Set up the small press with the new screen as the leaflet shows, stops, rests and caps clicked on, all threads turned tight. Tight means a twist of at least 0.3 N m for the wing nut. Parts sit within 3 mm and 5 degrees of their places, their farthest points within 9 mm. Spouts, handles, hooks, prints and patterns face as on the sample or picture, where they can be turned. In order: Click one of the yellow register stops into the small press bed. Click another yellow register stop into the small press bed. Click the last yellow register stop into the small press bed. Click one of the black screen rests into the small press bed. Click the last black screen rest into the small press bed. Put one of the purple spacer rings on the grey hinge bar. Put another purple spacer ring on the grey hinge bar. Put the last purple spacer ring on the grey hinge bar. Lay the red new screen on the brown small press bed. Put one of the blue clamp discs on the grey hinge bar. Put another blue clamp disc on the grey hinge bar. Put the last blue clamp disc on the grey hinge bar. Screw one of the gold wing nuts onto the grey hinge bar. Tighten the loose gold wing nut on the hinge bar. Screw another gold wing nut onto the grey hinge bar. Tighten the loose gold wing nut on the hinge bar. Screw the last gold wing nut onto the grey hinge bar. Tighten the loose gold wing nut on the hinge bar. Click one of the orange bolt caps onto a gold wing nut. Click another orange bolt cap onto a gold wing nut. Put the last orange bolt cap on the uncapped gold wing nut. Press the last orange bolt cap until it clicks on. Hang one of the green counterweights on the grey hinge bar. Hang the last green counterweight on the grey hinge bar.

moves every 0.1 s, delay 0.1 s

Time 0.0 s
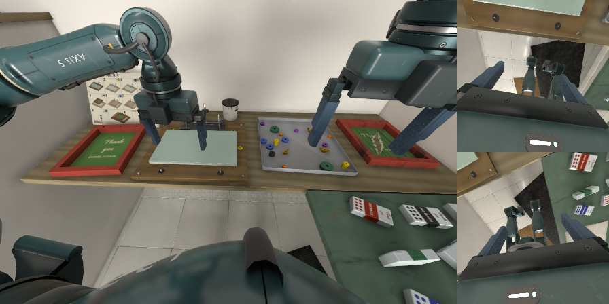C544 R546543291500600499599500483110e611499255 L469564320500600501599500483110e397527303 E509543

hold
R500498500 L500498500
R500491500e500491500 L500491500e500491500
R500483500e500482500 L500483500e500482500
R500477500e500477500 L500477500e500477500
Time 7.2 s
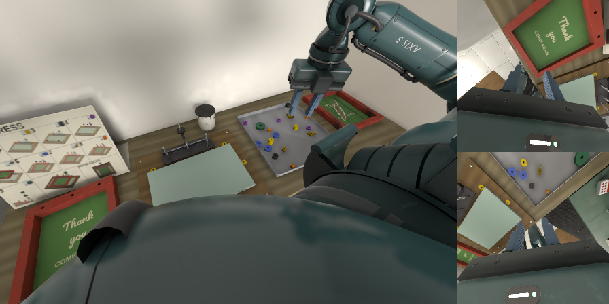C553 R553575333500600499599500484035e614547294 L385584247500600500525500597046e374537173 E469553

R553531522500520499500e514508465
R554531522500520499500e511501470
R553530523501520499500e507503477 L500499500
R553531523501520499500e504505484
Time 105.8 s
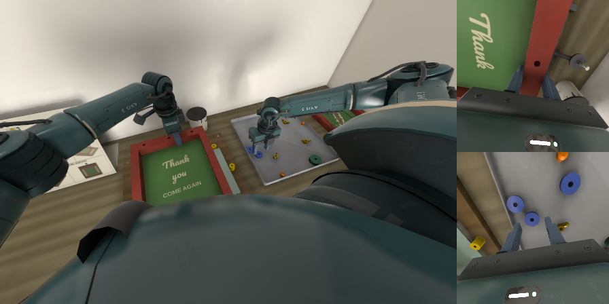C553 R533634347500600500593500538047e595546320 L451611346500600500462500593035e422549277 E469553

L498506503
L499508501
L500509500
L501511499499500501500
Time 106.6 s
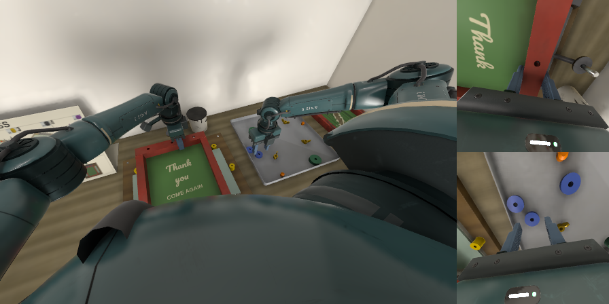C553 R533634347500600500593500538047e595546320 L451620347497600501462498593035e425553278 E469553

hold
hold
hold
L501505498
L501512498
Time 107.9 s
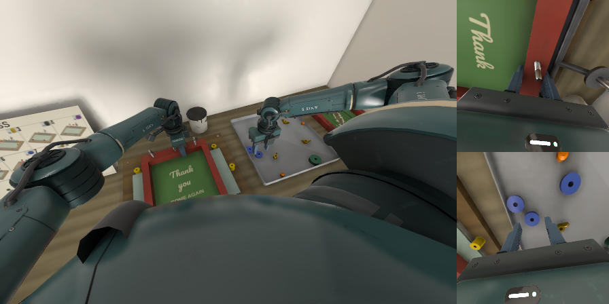C553 R533634347500600500593500538047e595546320 L450631348500600500462500593035e430559277 E469553

hold
hold
L500498499
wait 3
R499504498 L500490499500500500510
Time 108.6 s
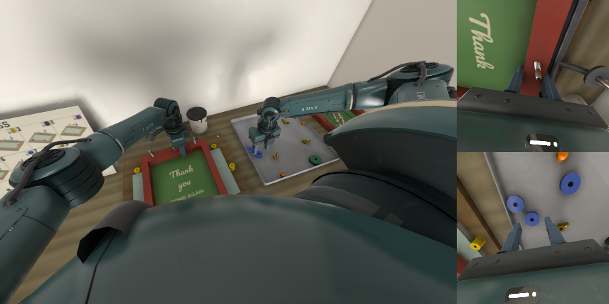C553 R533634347500600500593500538047e595546320 L450631348500600500462500593035e430559277 E469553

R499508497 L500479499
R499511498 L499464499
R500513499 L498455497499501500500
R500513500e495501504 L490456485499503500500
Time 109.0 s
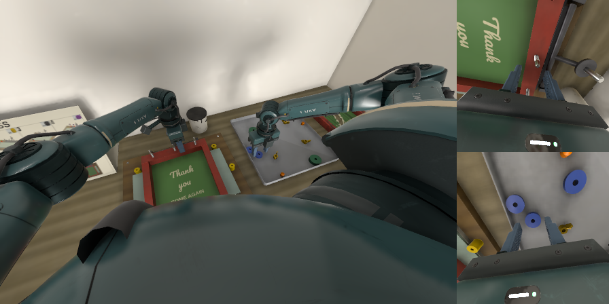C553 R532638346500600500593500538047e594547321 L450620347500600501463499593045e425555277 E469553

R500511500 L482464471499505500500
R499506500 L474474459499507500500
L470481452499508499500
L469486450499509499500
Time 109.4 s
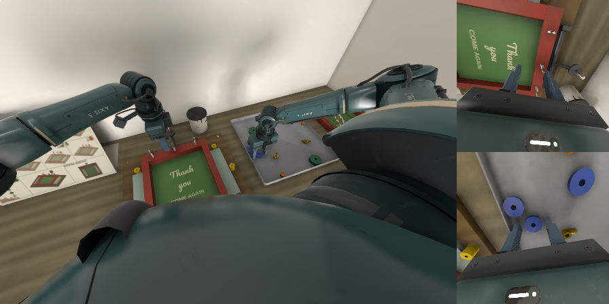C553 R532642346500600500593500538047e592548322 L440604331500600501472499596045e400545267 E469553

L468487449499509500500
L468487449499510500500
L468486449499510499500
L469486449499510499500
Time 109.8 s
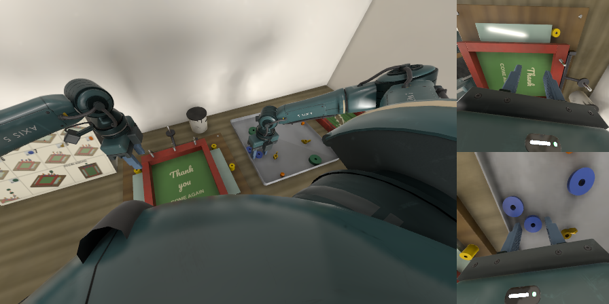C553 R532642346500600500593500538047e592548322 L426598310500600501486499599045e382542248 E469553

L469487449499510500500
L468487450499511500500
L468486450499511500500
L468486449499510499500
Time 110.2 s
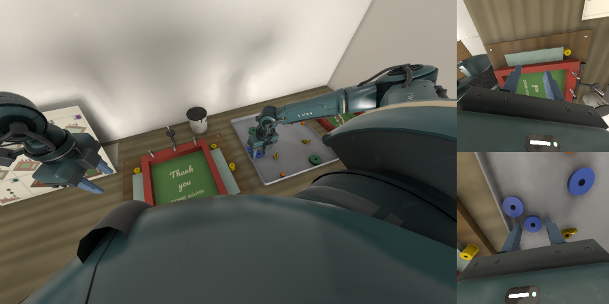C553 R532642346500600500593500538047e592548322 L412592289500600501502499600045e371539225 E469553

L468487449499510499500
L468487449499510500500
L468486450499509500500
L470487452499508500500
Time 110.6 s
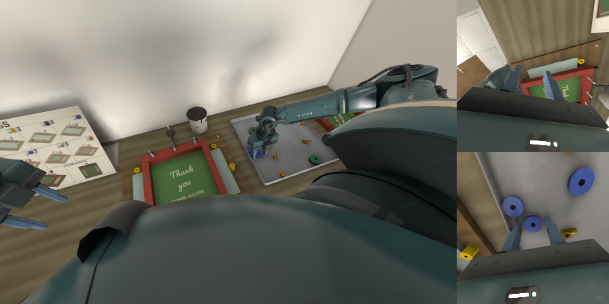C553 R532642346500600500593500538047e592548322 L400587270500600501514499599045e368538205 E469553

L471489454500507500500
L475494460500506500500
L479499467499505500500
L486504479
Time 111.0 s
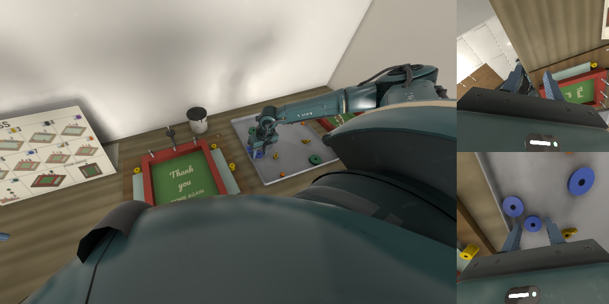C553 R532642346500600500593500538047e592548322 L387583250500600501525499597045e373537176 E469553

L493508489
L497507495
hold
hold
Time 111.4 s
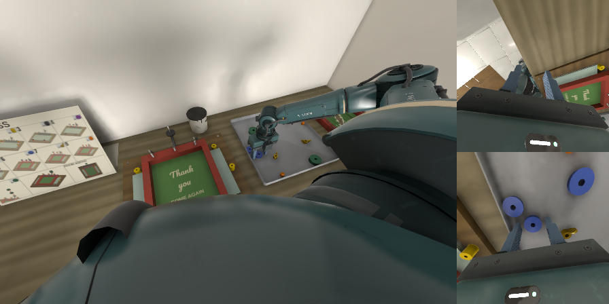C553 R532642346500600500593500538047e592548322 L385586247500600500525500597045e374538173 E469553

hold
hold
hold
L500501501
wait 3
R500500500500500500460
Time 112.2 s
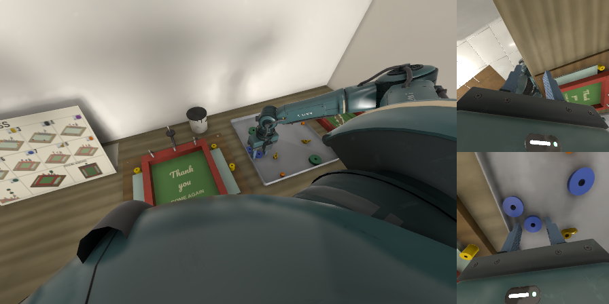C553 R532642346500600500593500538047e592548322 L385586247500600500525500597045e374538173 E469553

R500500500500500500460
R500500500500500500460
R500500500500500500466
hold
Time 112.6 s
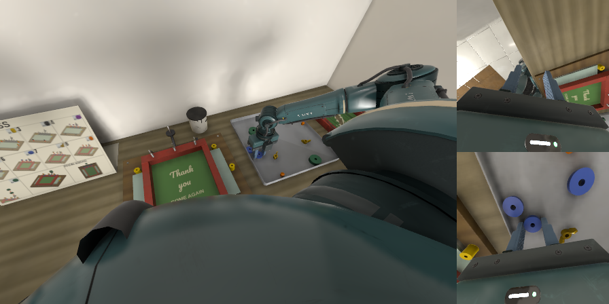C553 R532642346500600500593500538033e592548322 L385586247500600500525500597045e374538173 E469553

hold
R500496500
R500488500
R497476500
R491462499
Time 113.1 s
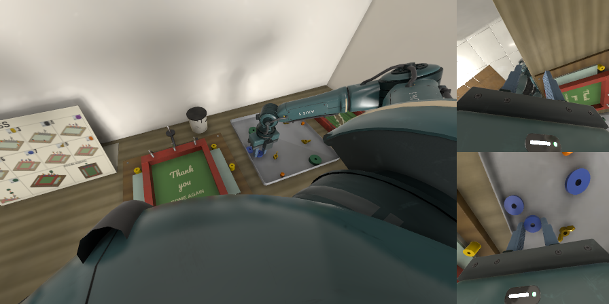C553 R532636346500600500593500538032e594546321 L385586247500600500525500597045e374538173 E469553

R481456498
R465460497
R452469496
R444478495e459496527
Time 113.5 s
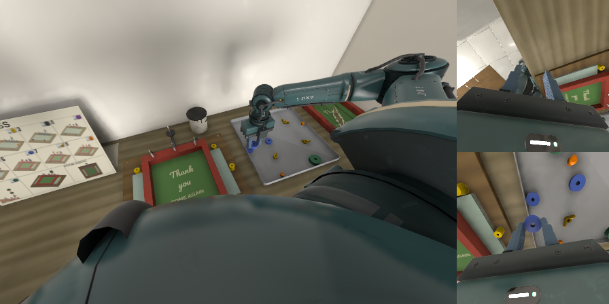C553 R521621345500600500593500538032e592544323 L385586247500600500525500597045e374538173 E469553

R442485494
R441487494
R441488494500500501500
R440488494
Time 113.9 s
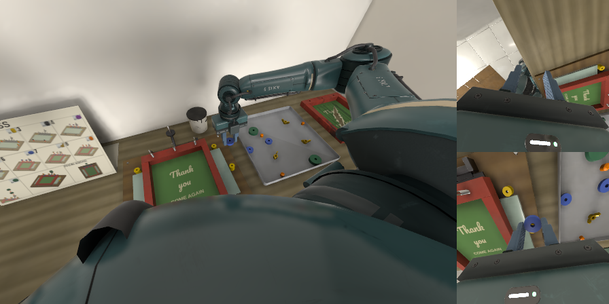C553 R493614343500600500593500538032e566543336 L385586247500600500525500597045e374538173 E469553

R441488494
R440487494
R441487494
R441487494
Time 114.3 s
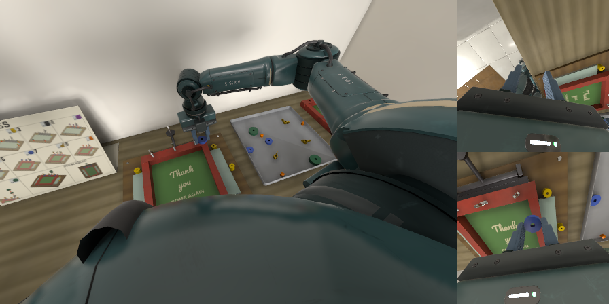C553 R467608340500600500593500538032e542543339 L385586247500600500525500597045e374538173 E469553

R441488495
R441488494
R442488494
R445491495
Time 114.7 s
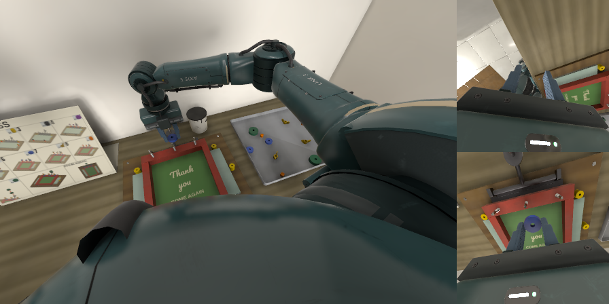C553 R442603338501600500593500538032e517542334 L385586247500600500525500597045e374538173 E469553

R450495496
R459502497
R471509498
R485512499
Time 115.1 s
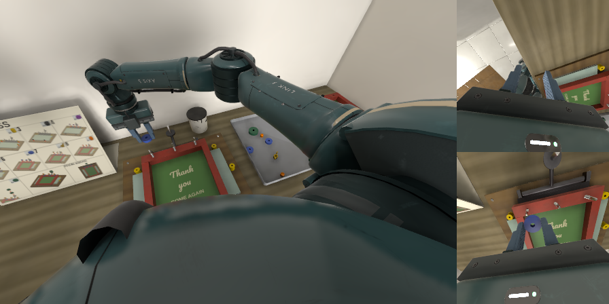C553 R424604336500600500593500538032e498543324 L385586247500600500525500597045e374538173 E469553

R494511501
hold
hold
hold
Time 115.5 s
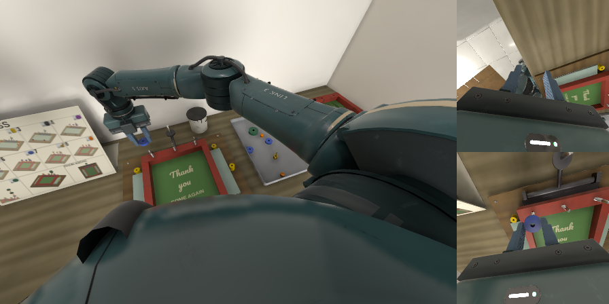C553 R422607336500600500593500538032e496544323 L385586247500600500525500597045e374538173 E469553

R501500500
hold
R500500500
hold
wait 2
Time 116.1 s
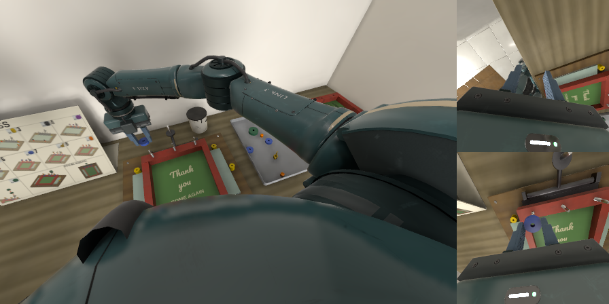C553 R422607336500600500593500538032e496544323 L385586247500600500525500597045e374538173 E469553

R501509498
R501518496
R501521496
R500520497
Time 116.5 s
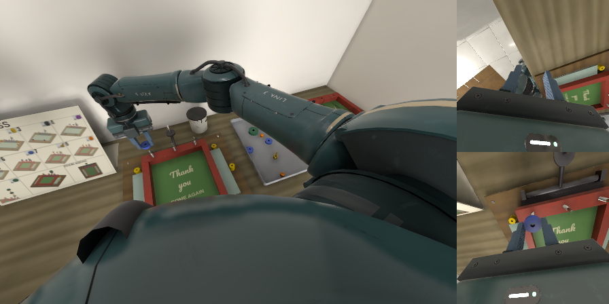C553 R423612335500600500593500538032e497546323 L385586247500600500525500597045e374538173 E469553

R500517498
R500514499
R500512500
R501513500
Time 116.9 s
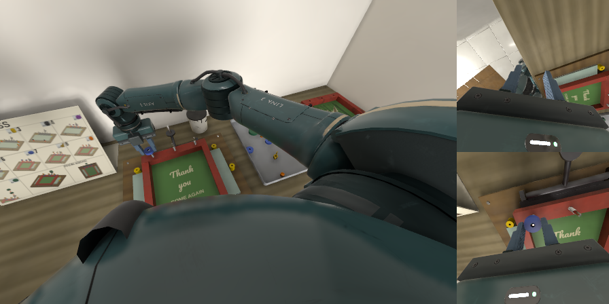C553 R423619334500600500593500538032e496551321 L385586247500600500525500597045e374538173 E469553

R501513500
R500513500
R500512500
R500511500
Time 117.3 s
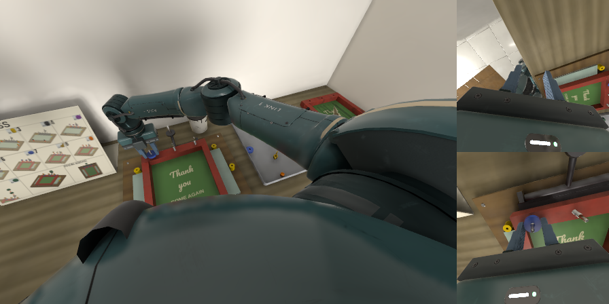C553 R423624334500600500593500538032e495553321 L385586247500600500525500597045e374538173 E469553

hold
R500502500
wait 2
R500501500500500500515
hold
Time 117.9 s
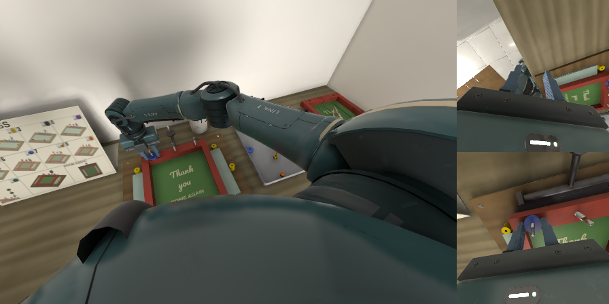C553 R423626334500600500593500538032e495555320 L385586247500600500525500597045e374538173 E469553

hold
hold
R500494500
R500483500
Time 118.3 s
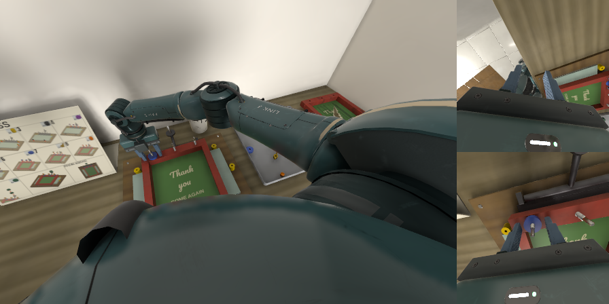C553 R423627334500600500593500538047e495554320 L385586247500600500525500597045e374538173 E469553

R501468501500503500500
R504453501500507500500
R518452504500513500500
R539464507499519500500
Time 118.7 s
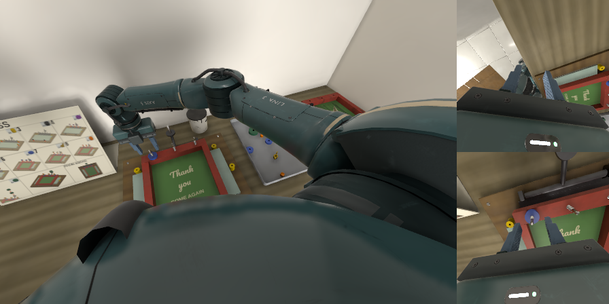C553 R424611335500600501595500531047e501545326 L385586247500600500525500597045e374538173 E469553

R555483511499524500500
R562500513500526500500e560495527
R563511513500528500500e563498521
R563517512499529500500e561503514 Le500501500
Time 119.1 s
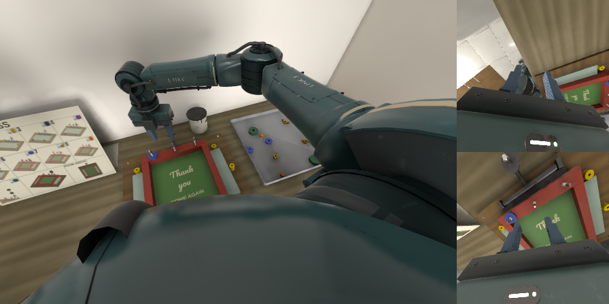C553 R448606339500600501600500496047e526542337 L385586247500600500525500597045e374538173 E469553

R563518512499530500500
R563518513500530500500
R564520512499530499500 L500501500
R562518512499530500500
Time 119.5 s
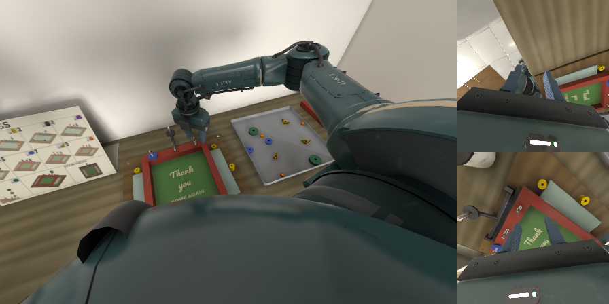C553 R475613344500600501588501453047e552545339 L385586247500600500525500597045e374538173 E469553

R562518512500529500500
R562518512500528499500
R561519512500526499500
R559520512500524500500
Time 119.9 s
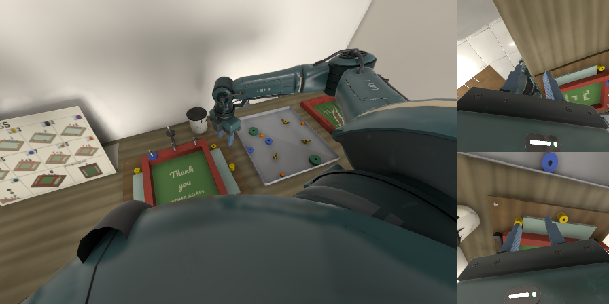C553 R501621349500600500561500421047e575547333 L385586247500600500525500597045e374538173 E469553

R551521510500520500500
R539523508500516500500
R526522506500510500500
R513518503500505500500
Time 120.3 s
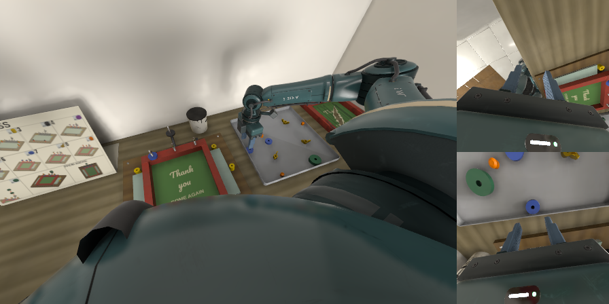C553 R521630353500600500536500407047e587548326 L385586247500600500525500597045e374538173 E469553

R505512501
hold
hold
hold
